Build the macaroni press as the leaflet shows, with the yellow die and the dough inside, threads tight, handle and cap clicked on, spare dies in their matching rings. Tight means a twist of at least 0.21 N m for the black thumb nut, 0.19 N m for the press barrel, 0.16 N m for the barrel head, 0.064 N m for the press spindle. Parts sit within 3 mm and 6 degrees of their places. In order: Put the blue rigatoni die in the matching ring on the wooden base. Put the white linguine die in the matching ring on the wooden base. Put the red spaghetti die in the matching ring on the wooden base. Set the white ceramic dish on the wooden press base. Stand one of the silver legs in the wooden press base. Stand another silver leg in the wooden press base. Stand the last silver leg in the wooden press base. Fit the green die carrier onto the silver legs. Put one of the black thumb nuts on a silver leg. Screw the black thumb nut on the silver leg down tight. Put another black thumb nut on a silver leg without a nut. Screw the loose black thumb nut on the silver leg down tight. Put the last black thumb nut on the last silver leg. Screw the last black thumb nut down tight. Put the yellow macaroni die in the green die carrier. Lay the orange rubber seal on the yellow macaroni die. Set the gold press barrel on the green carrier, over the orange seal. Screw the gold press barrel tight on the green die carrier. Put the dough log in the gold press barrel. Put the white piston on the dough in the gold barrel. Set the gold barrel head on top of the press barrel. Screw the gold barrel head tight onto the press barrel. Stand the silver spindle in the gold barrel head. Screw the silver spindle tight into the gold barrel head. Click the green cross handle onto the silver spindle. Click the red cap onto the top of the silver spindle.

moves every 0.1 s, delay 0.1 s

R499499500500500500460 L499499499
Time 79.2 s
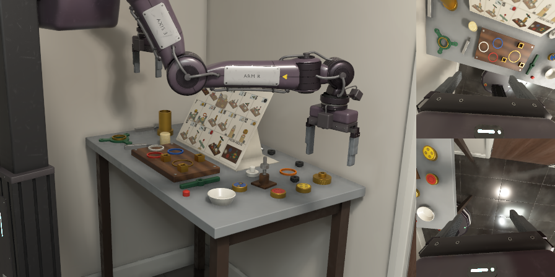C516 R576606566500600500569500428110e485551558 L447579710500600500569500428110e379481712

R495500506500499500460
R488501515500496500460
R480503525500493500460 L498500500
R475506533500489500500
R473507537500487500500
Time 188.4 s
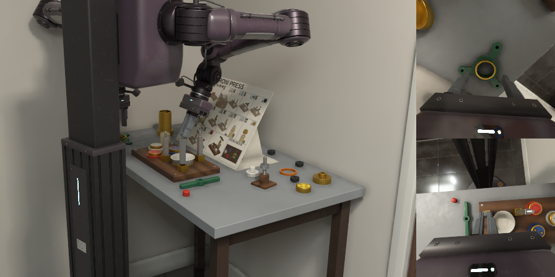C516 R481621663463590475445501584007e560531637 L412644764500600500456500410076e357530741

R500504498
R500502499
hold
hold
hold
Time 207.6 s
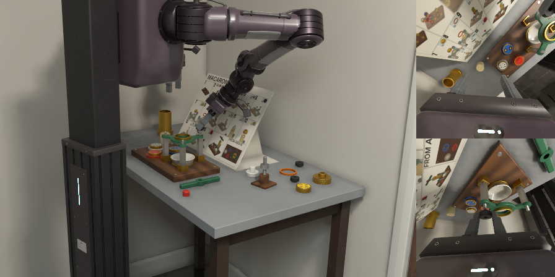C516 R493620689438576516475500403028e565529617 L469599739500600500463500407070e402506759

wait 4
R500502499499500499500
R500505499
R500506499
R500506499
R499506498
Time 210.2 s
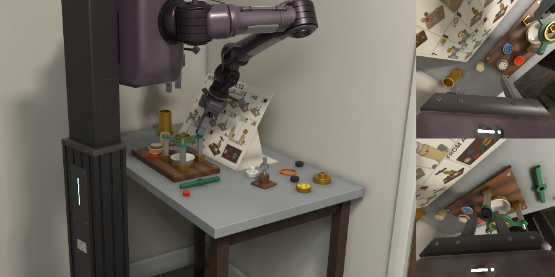C516 R493624688463592509507513401038e561523632 L469598739500600500463500407070e402506759

R501501498501483483500
R500501499500482483500
R500501499498483484500
R500502498497484486500
R500501499498488490500
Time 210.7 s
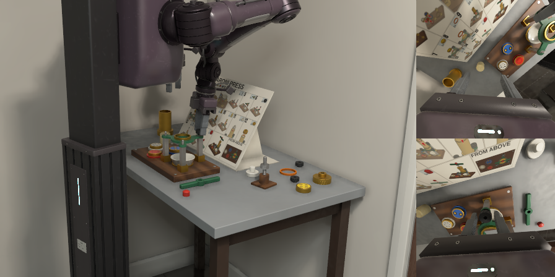C516 R494625688491600502542506409038e551514651 L469598740500600500463500407070e402506759

hold
R501500498500499499500
hold
hold
hold
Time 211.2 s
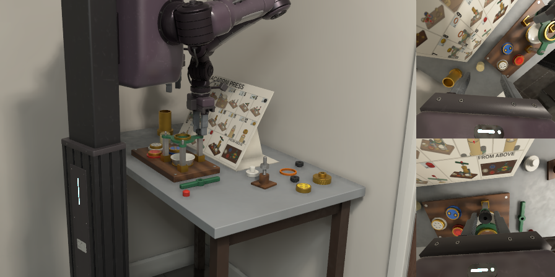C516 R494625688500600500552500414038e546513657 L469599739500600500463500407070e402506759

hold
hold
hold
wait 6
R500499499501500500462
hold
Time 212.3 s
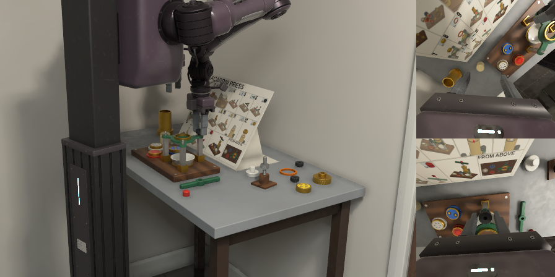C516 R494625688500600500552500414038e546513657 L469599740500600500463500407070e402506759

hold
hold
hold
hold
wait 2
R499499498500521500500
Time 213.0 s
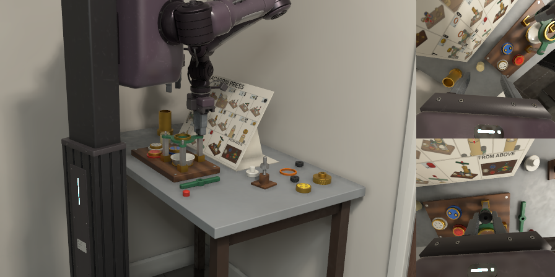C516 R494625688500600501552501414029e546513657 L469599740500600500463500407070e402506759

R499499498500543500500
R500499498500551500500
R500500498500551501500
R500500498500551501500
R500500498500551500500
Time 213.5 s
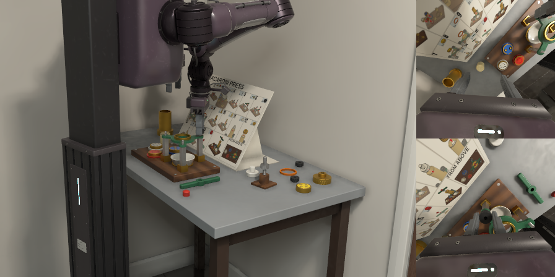C516 R494625688500600501474501403029e549519655 L469599740500600500463500407070e402506759

R500500499500551500500e502511498
R500500499500551500500
R500500498500551500500
R500500498500551501500
R500500498500551501500
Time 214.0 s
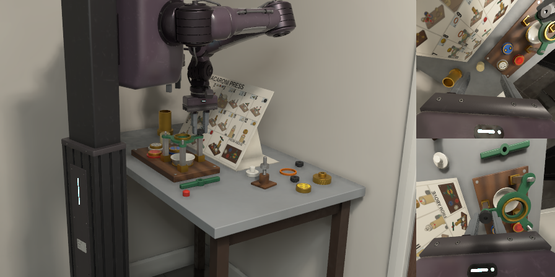C516 R494625688500600501406500466029e551526653 L468599740500600500463500407070e401507759

R500500499500551500500e500500501
R500500499500552500500e499496502
R500500499500552500500e499500501
R500500498500551500500e500498501
R500500498500551500500
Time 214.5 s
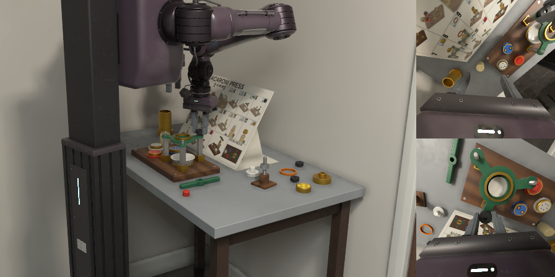C516 R494625688500600500420500559029e551528652 L468599740500600500463500407070e402506759

R500500498500551500500e501504499
R500500498500551500500e500498501
R500500498500551500500
R500500499500551500500e500498502
R500500499500551500500e499495503
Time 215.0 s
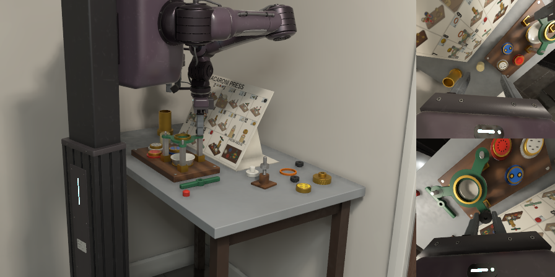C516 R494625688500600501503499600029e552528652 L468599740500600500463500407070e402506759

R500500498500551500500
R500500498500552500500e500502500
R500500498500552500500e500498501
R500500498500551500500
R500500499500547500510e499498502
